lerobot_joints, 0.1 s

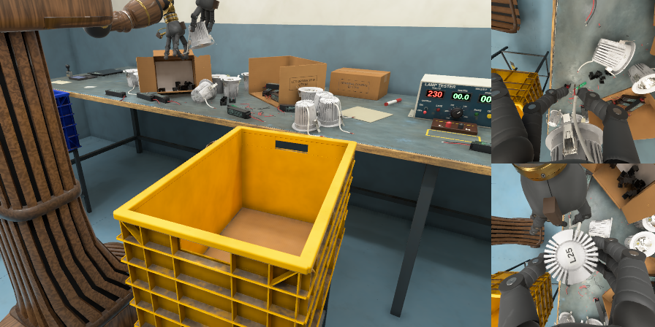R joints 69 -15 33 14 -107 10, 702 0 1104, -15 30 -94, 98 15 -11, 72, tips 0 -47 145, 23 36 147, 0 43 147, -23 41 146. L joints 42 -10 66 11 -104 -161, 672 67 993, 4 -32 -95, 99 16 -1, 13, tips 0 16 145, 23 -102 129, 0 -15 147, -23 -102 129. Torso joints 862. Camera -514 -956 1172, 78 47 -42, 51 -86 0
{"right_j1.pos": 69.1, "right_j2.pos": -14.7, "right_j3.pos": 33.1, "right_j4.pos": 14.3, "right_j5.pos": -106.6, "right_j6.pos": 9.8, "right_grip.pos": 57, "right_thumb_x.pos": 0.0, "right_thumb_y.pos": -46.6, "right_thumb_z.pos": 144.6, "right_index_x.pos": 23.0, "right_index_y.pos": 36.3, "right_index_z.pos": 146.7, "right_middle_x.pos": 0.0, "right_middle_y.pos": 43.3, "right_middle_z.pos": 146.7, "right_ring_x.pos": -23.0, "right_ring_y.pos": 40.6, "right_ring_z.pos": 146.5, "left_j1.pos": 42.1, "left_j2.pos": -10.5, "left_j3.pos": 66.3, "left_j4.pos": 10.8, "left_j5.pos": -104.0, "left_j6.pos": -161.1, "left_grip.pos": 11, "left_thumb_x.pos": 0.0, "left_thumb_y.pos": 16.2, "left_thumb_z.pos": 144.7, "left_index_x.pos": 23.0, "left_index_y.pos": -102.4, "left_index_z.pos": 129.4, "left_middle_x.pos": 0.0, "left_middle_y.pos": -14.9, "left_middle_z.pos": 146.7, "left_ring_x.pos": -23.0, "left_ring_y.pos": -102.4, "left_ring_z.pos": 129.4, "t1.pos": 862.0}

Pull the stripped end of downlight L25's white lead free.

{"right_j1.pos": 69.1, "right_j2.pos": -14.7, "right_j3.pos": 33.3, "right_j4.pos": 14.3, "right_j5.pos": -106.8, "right_j6.pos": 9.8, "right_grip.pos": 45, "right_thumb_x.pos": 0.0, "right_thumb_y.pos": -17.9, "right_thumb_z.pos": 139.7, "right_index_x.pos": 23.0, "right_index_y.pos": 19.6, "right_index_z.pos": 143.7, "right_middle_x.pos": 0.0, "right_middle_y.pos": 27.6, "right_middle_z.pos": 145.3, "right_ring_x.pos": -23.0, "right_ring_y.pos": 25.0, "right_ring_z.pos": 144.4, "left_j1.pos": 42.7, "left_j2.pos": -10.7, "left_j3.pos": 66.1, "left_j4.pos": 10.4, "left_j5.pos": -104.7, "left_j6.pos": -160.9, "left_grip.pos": 11, "left_thumb_x.pos": 0.0, "left_thumb_y.pos": 15.8, "left_thumb_z.pos": 144.9, "left_index_x.pos": 23.0, "left_index_y.pos": -102.3, "left_index_z.pos": 129.6, "left_middle_x.pos": 0.0, "left_middle_y.pos": -14.8, "left_middle_z.pos": 146.7, "left_ring_x.pos": -23.0, "left_ring_y.pos": -102.3, "left_ring_z.pos": 129.6, "t1.pos": 862.1}
